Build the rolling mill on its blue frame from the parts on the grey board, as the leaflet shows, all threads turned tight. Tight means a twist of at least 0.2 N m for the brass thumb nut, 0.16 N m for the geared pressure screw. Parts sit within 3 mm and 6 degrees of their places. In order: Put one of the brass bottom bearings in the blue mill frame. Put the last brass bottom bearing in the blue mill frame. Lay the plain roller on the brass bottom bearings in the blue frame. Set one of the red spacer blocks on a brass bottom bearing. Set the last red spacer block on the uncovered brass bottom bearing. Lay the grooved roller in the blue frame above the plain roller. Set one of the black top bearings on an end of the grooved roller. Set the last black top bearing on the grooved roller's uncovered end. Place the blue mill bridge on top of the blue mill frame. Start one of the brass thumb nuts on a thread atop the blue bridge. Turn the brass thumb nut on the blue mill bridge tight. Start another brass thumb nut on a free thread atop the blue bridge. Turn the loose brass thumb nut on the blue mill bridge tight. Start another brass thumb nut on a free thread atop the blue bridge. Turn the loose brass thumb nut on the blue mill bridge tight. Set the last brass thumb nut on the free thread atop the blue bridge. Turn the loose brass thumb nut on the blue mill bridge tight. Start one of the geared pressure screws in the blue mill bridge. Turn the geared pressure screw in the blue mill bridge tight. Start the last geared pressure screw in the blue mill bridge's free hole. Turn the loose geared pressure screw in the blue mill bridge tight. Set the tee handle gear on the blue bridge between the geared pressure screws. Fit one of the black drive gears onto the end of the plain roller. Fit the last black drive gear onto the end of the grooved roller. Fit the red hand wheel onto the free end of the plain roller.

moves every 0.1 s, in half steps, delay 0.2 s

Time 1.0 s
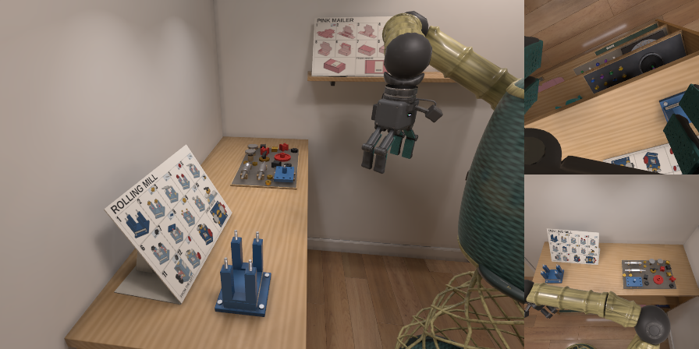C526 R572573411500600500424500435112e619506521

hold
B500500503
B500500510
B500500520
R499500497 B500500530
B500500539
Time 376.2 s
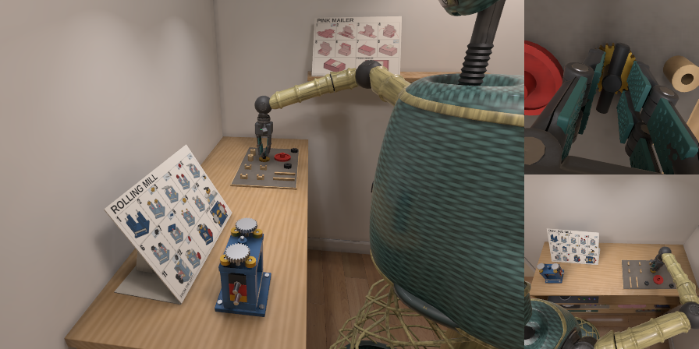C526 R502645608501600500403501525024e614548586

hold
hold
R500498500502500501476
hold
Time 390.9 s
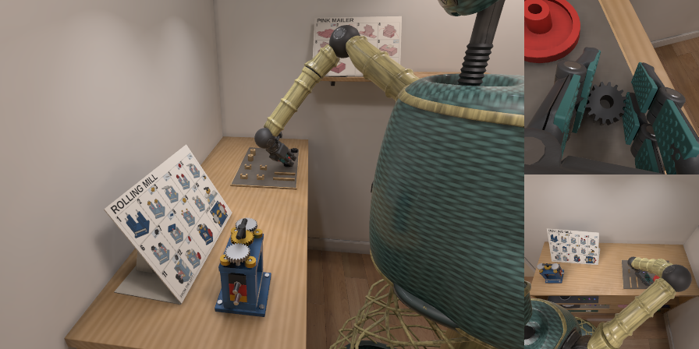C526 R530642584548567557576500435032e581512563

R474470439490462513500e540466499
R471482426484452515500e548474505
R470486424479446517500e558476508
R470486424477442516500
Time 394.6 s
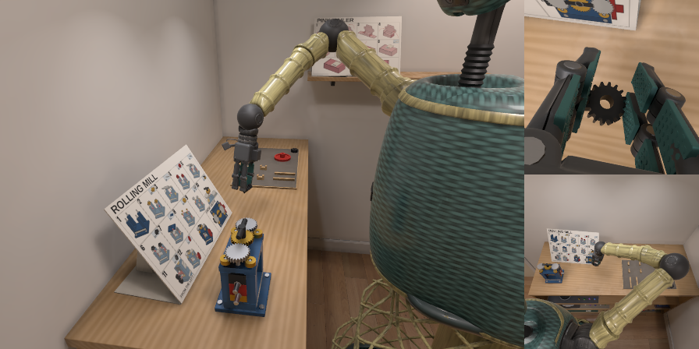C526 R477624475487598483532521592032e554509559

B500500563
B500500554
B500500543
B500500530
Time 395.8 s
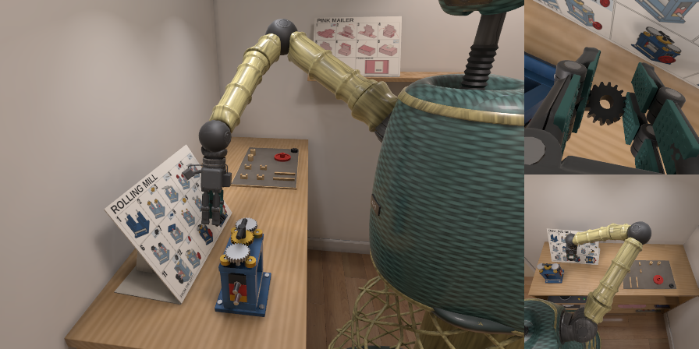C526 R463624434492598480505521598032e517509539

R498504448499476488500
R497504426499462484500
R496506410499452479500
R494506404499446475500
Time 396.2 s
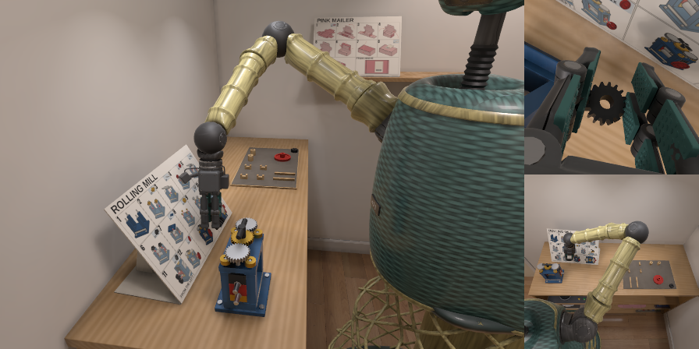C526 R462625424504598479489522597032e509514532

R496508405501444474500
R495508407505444476500
R495506407508444477500
R495506407511444476500
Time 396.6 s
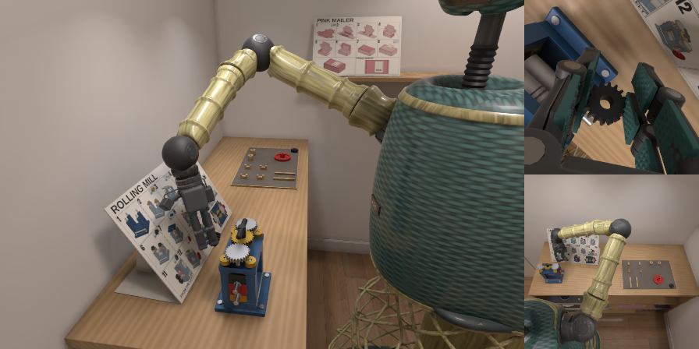C526 R461626406528595486459525588032e491525511

R498506406515442478500
R502508408516442481500
R511508410518444484500
R523508414520444485500
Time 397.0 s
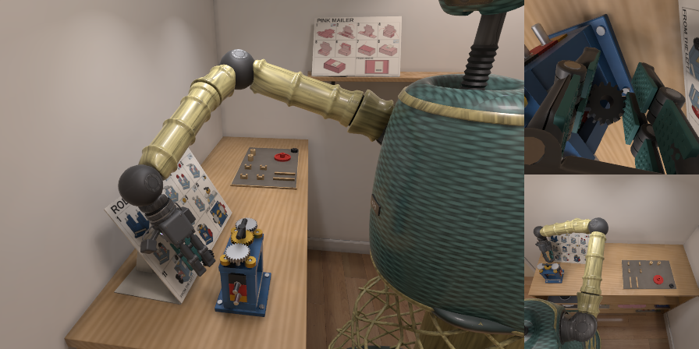C526 R461628385545589510429528565032e478533478

R538508420523444489500
R550512431524446491500
R562518449520452494500
R564522468515462496500
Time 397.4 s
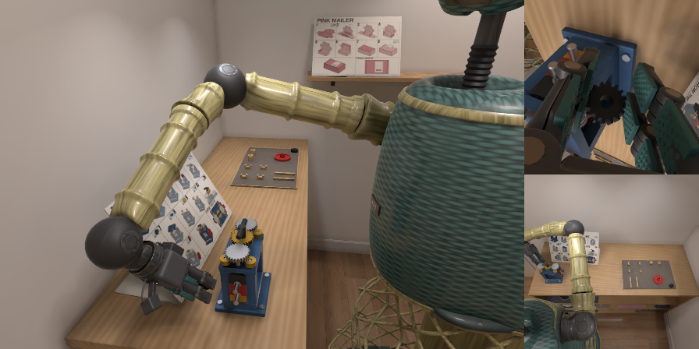C526 R468630365542578547410530531032e476537445

R550518484510476498500
R530512492507488499500
R512506497503494499500
R504502500
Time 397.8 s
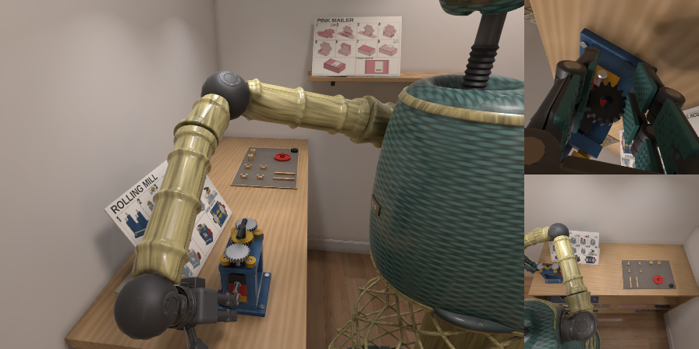C526 R479634360532572562406529514032e478538432

hold
hold
R499498502
hold
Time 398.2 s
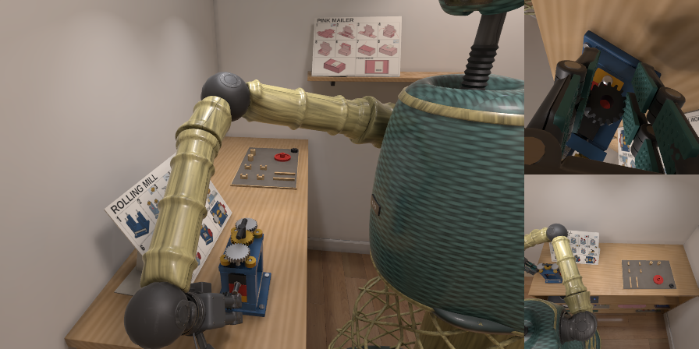C526 R480634360531572562405530513032e478539432

hold
hold
R505512498
R509526500
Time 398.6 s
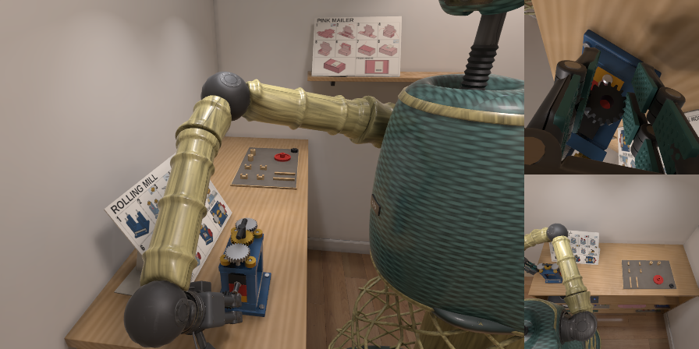C526 R480634361531572562405530513032e478538432

R514534504
R514536509
R511526514
R506510516500502500500
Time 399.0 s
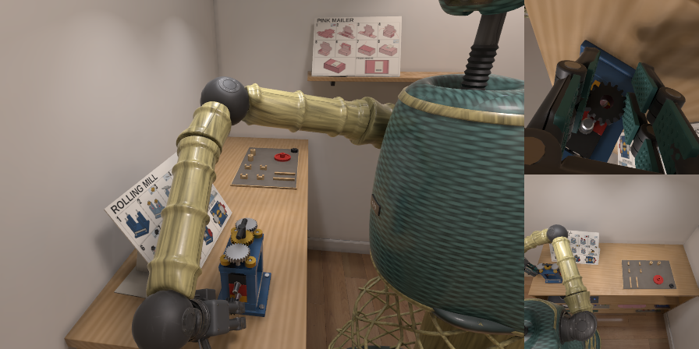C526 R483642362531572562405530513032e477542431

R503500517
R502498514
hold
R501500503
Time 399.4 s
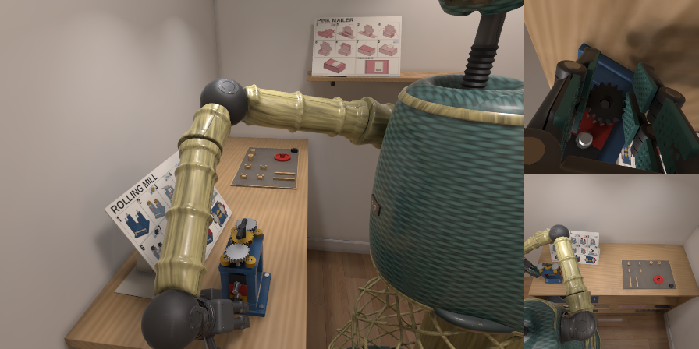C526 R483643365532572562406530514032e476542434

hold
hold
R501498507
R502498514
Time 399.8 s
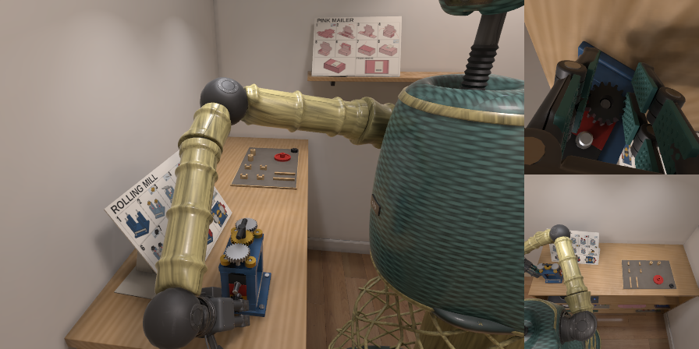C526 R483643365532572562406530514032e476542435

R502500519
R503500517
R502498510
R501498503
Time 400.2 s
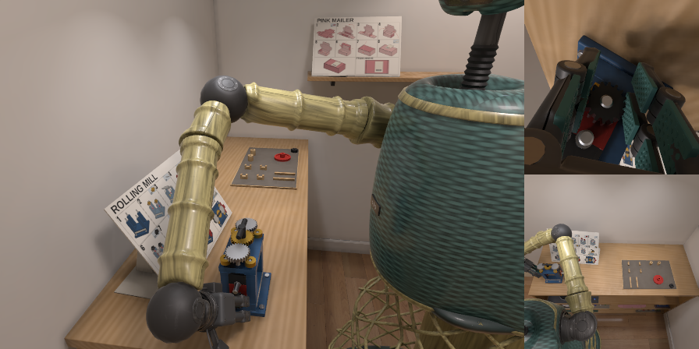C526 R484643369532572562406530514032e476541438

hold
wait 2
R502500501500500500511
hold
hold
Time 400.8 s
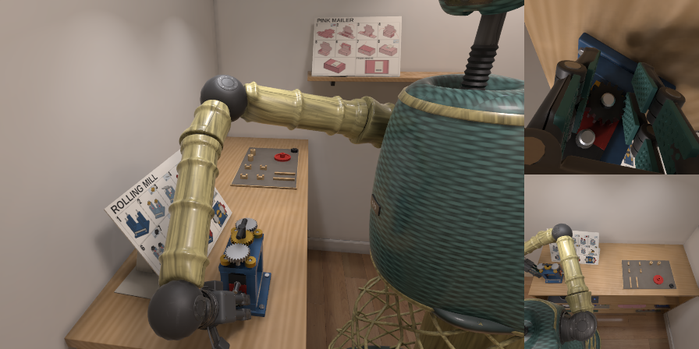C526 R484643369532572562406530514033e476541438

hold
hold
hold
R495490491
R491478482500500500506
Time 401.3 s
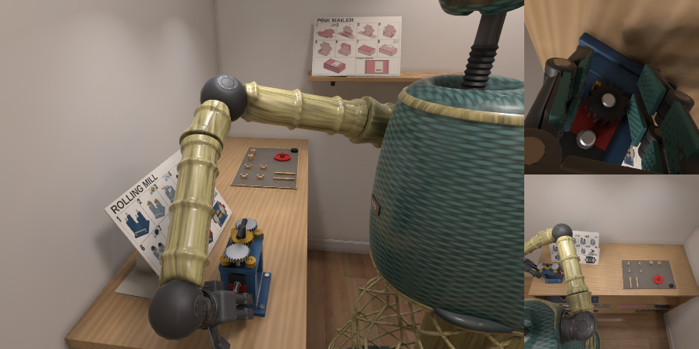C526 R484643369532572562406530514043e476541438

R482460472
R475444468497504501500
R468424483492516503500
R463412507488530503500
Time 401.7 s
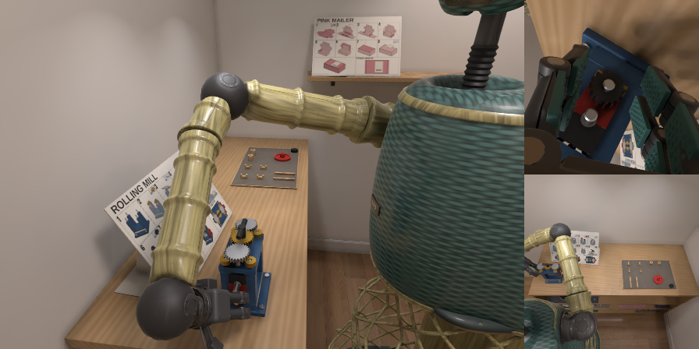C526 R479632363533573559406530516049e477538436

R460406528482540505500
R463410540479546508500
R472428564480550510500
R479450587481552513500
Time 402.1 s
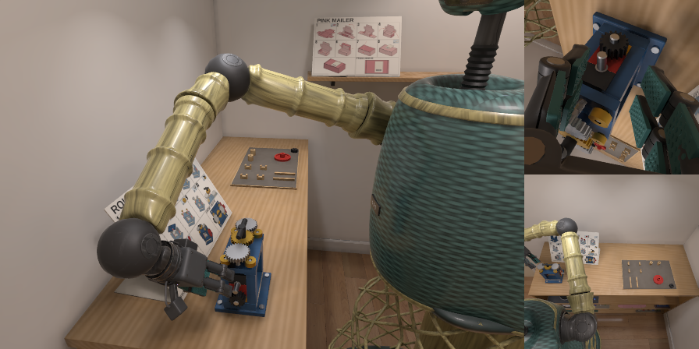C526 R471613370544582536413529541050e478527454

R484476605480552515500e538452664
R489496612482552516500e551452659
R492508616485552517500e562458655
R495514619486554520500e571470658
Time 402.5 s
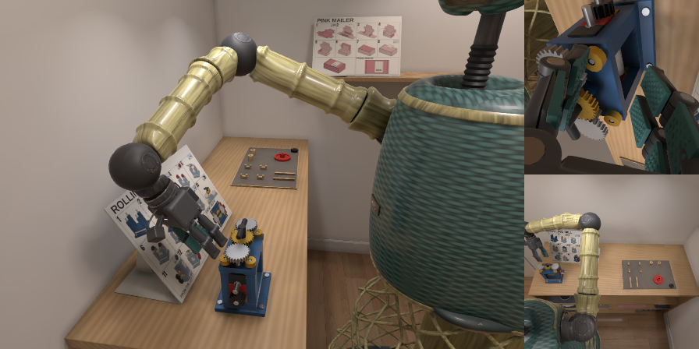C526 R468609390543590510429527565050e486516489

R497520623487554523500e581480656
R504524623489554524500
R505526620493554523500
R504528617497554525500
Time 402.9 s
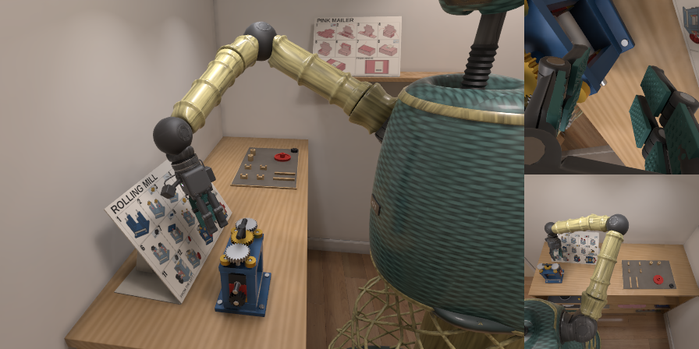C526 R467613417527595485457525587049e504511523

R504530619499554526500
R503530621501552525500
R502528612504544520500
R501524596507532514500
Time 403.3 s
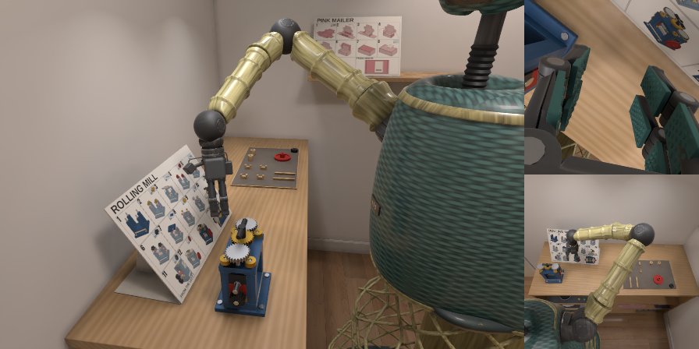C526 R468620443500597478491522597049e526508547

R501518569506520510500
R499510544505510504500
R498504523504504502500
hold
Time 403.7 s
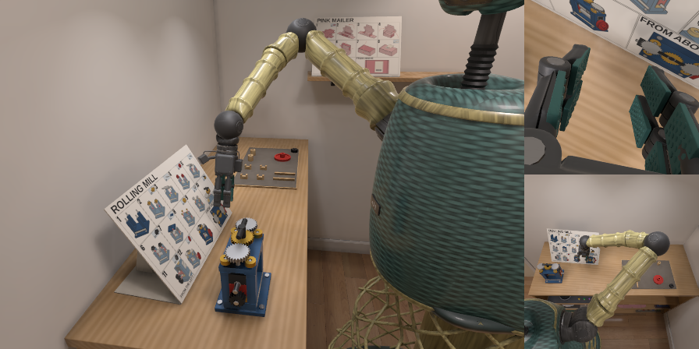C526 R468624460489597480506520598050e538509556

hold
R501500498
hold
B500500499
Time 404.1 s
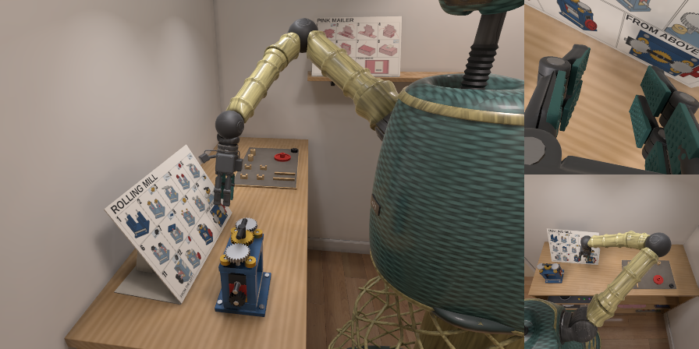C526 R468624461488598481507519598050e538509556

B500500491
B500500478
B500500463
R503498504 B500500451
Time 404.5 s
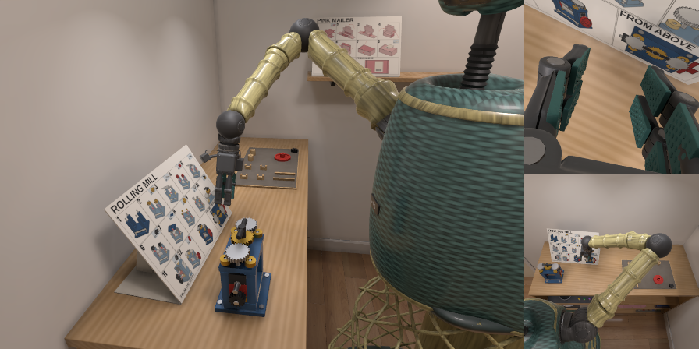C526 R471624467488598482511519598050e543509558

B500500441
R502500501 B500500434
B500500429
R503500499500502500500 B500500427
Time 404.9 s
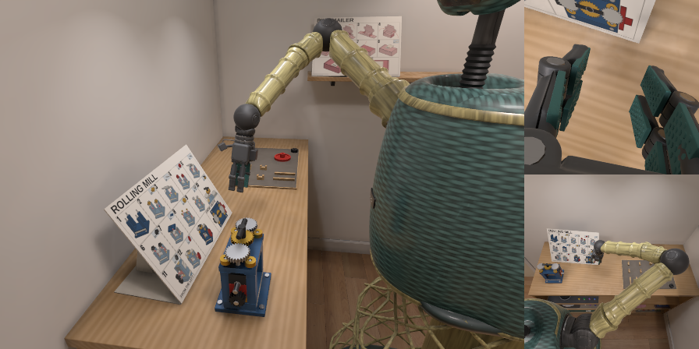C526 R486624494485598485529519594050e571509569

B500500428
B500500433
B500500441
B500500450
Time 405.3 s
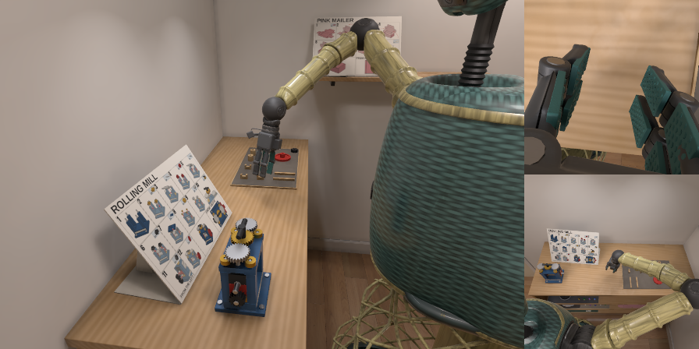C526 R506624517482598488547520586050e608509575

R496498498 B500500462
B500500475
R497500496 B500500489
R495502496500498500500
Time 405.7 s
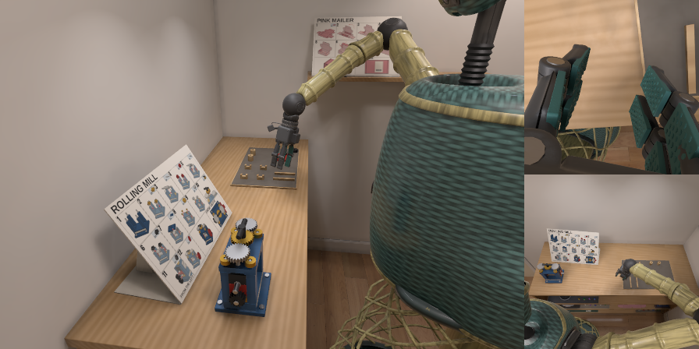C526 R520624530480598490557520580050e629509574

hold
hold
hold
R503500512502504501500
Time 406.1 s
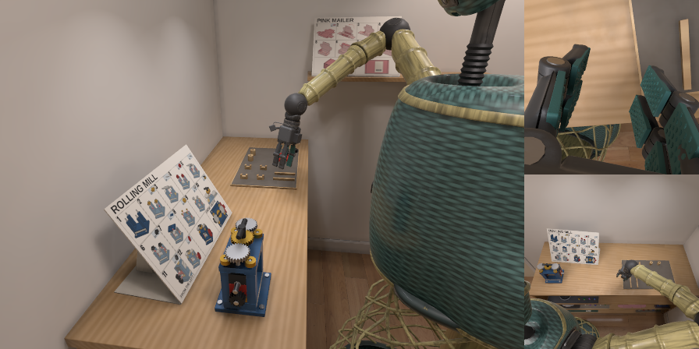C526 R520624530480598490557520580050e629509574

R506504529504510502500
R511506556508520506500
R516508583514532509500
R521510605519546511500
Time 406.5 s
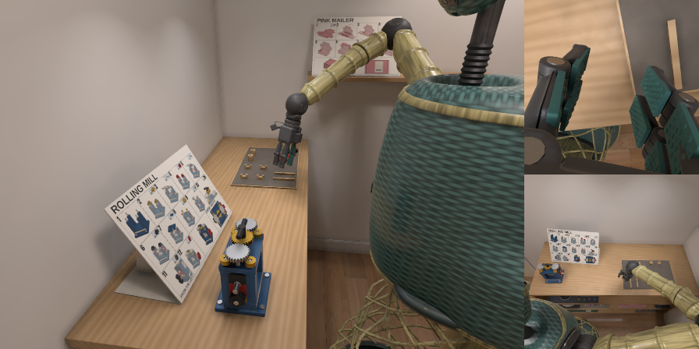C526 R521625537478597495563519576050e633509575

R523512619524556511500e533494496
R527512626527560508500e520494496
R528512628531562506500e499496497
R528514628532562502500
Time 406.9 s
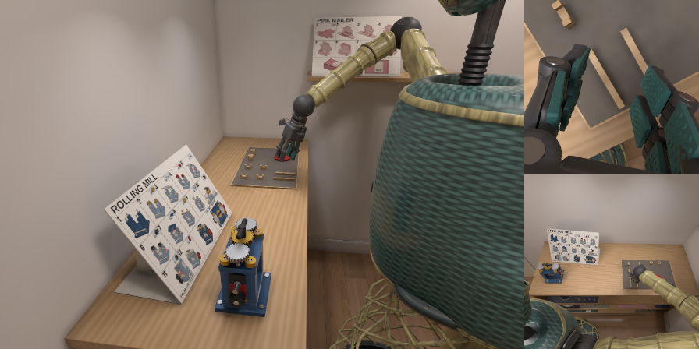C526 R526628562473594520586514549049e640508574

R529514626531562499500
R529512626530562497500
R531510627529562494500
R531512627529562490500
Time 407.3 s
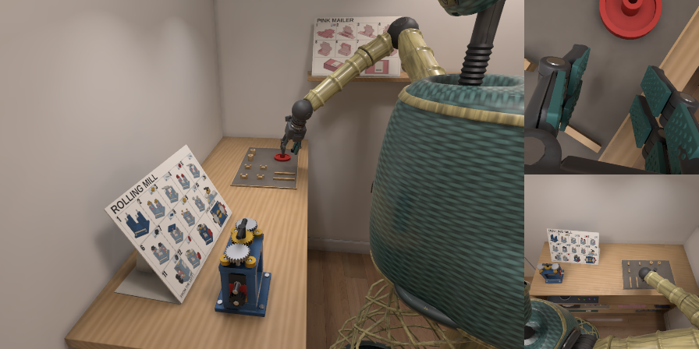C526 R533631590489586549599508507049e634508574

R528512624528562487500
R526512623527560484500
R526510618524556482500
R524510600518542486500
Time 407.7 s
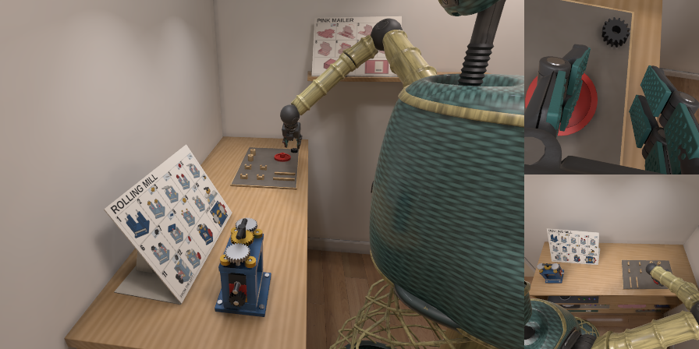C526 R540634621528573563591502458050e616511574

R519512577511526492500
R513516548506512496500
R505518522504504497500
R500512504
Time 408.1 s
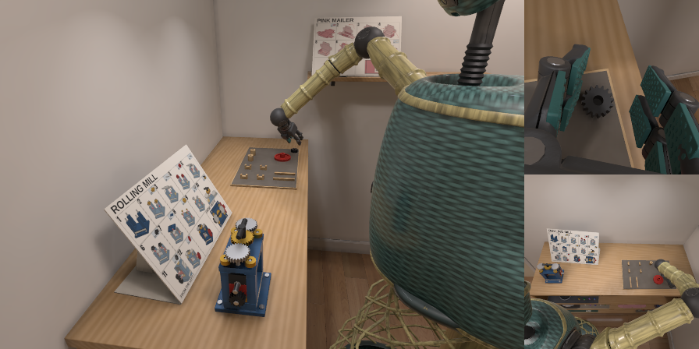C526 R543637635542567561582500443050e606517575

hold
hold
hold
R502498501
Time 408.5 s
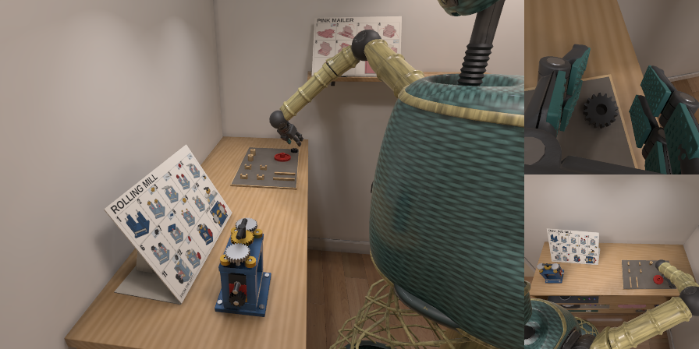C526 R543639636543566562582500443050e604519576

hold
R501502498500504500496
R497510496500512500500
R497522496500516500500
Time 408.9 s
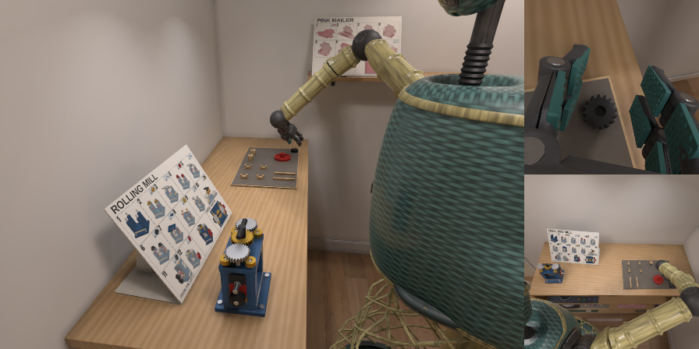C526 R544639636544566561581500441045e604519576

R498534499500514500500
R501536498500510500500
R501528498
R501514498500502500500
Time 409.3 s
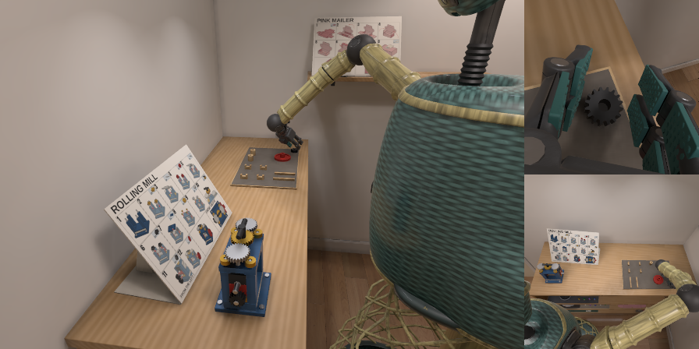C526 R544646636550566556575500434046e599524576

hold
R498500499
R498500499500500500477
hold
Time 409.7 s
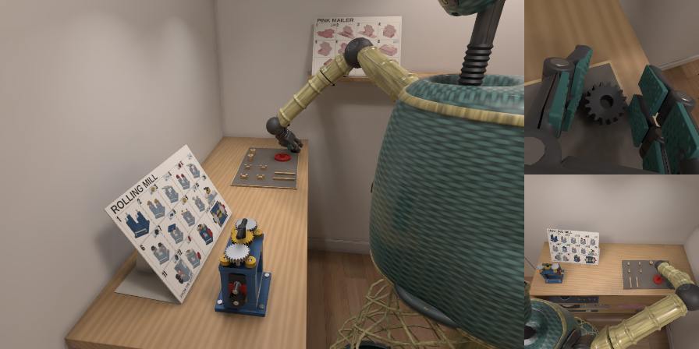C526 R544647636550566556575500433046e598526577

R501498498
hold
hold
hold
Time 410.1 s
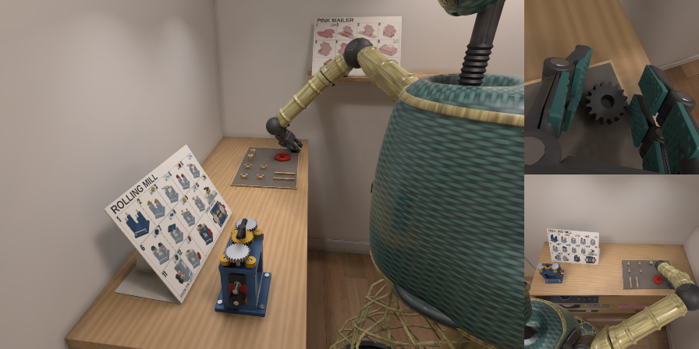C526 R544647636550566556575500433044e598526577

hold
hold
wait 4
R503498499
hold
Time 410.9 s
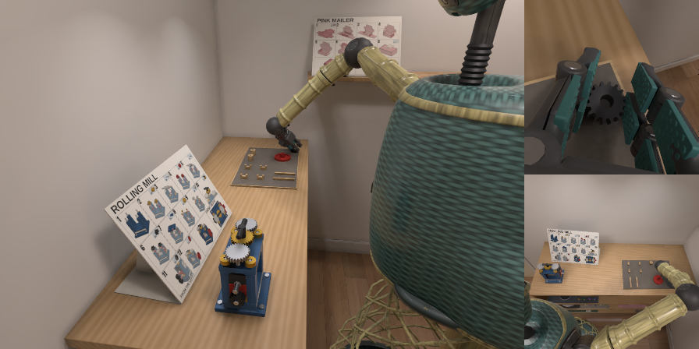C526 R544647636550566556575500433032e598526577

hold
hold
R499486497
R499472497
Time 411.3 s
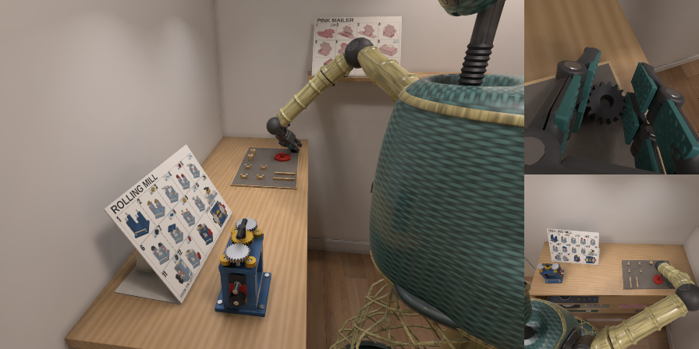C526 R544647636550566556575500433032e598526577

R498452490500498500500
R496442480499494502500
R488454459497486505500
R483474439494478508500
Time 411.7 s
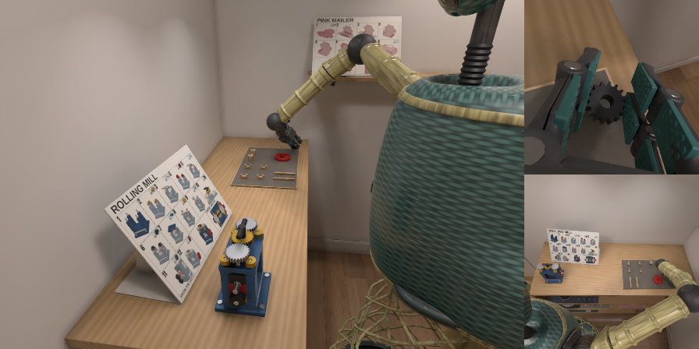C526 R543637633547567557577500436032e602520575

R476484416488464512500
R471486398482450514500
R471486389480444515500
R470486386477444516500
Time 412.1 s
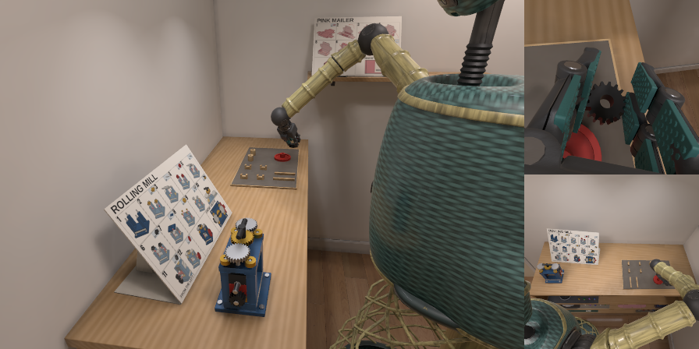C526 R538634617526575561591503458032e614511574

R468488385474444512500
R470488386473442510500
R469486383472440507500
R471484384473442505500
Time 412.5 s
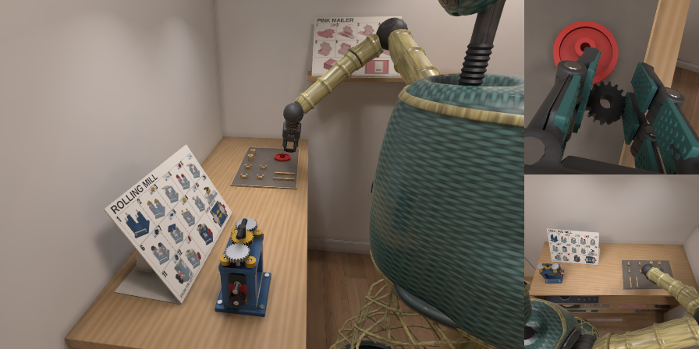C526 R531631589491587548600508504032e630509574

R471486384472442502500
R471486384471442500500
R470486386473442496500
R472486387472442493500
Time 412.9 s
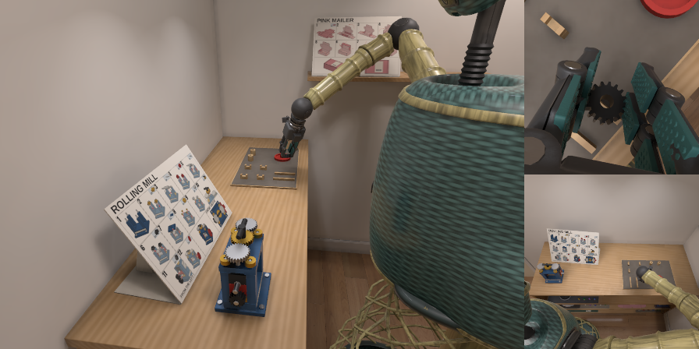C526 R526628566476594526591513539032e638509574

R471486384474442490500e477512507
R472486385476444489500
R474488397480454491500
R478490415486468493500
